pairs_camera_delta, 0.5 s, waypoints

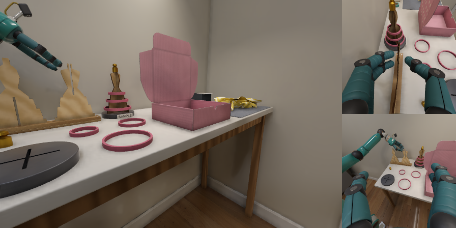R 89 -278 151, -86 21 47, 46 -12 88, 126, tips 0 -75 146, 12 74 147, -12 74 147. L -353 -154 427, 53 52 67, 70 17 -69, 21, tips 0 20 144, 12 -18 145, -12 -18 145. Base. Head -21 11. Camera 128, 0 -98 -19

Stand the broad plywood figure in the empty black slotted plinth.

R: position x=+0 y=+0 z=+0 | L: position x=+18 y=+24 z=+27 rotation rx=+0.2 ry=-0.2 rz=-0.1 grip=+5 thumb thumb_x=+0 thumb_y=+2 thumb_z=+1 index index_x=+0 index_y=-3 index_z=+1 middle middle_x=+0 middle_y=-3 middle_z=+1 | base forward=+0 left=+0 turn_left=+0.0
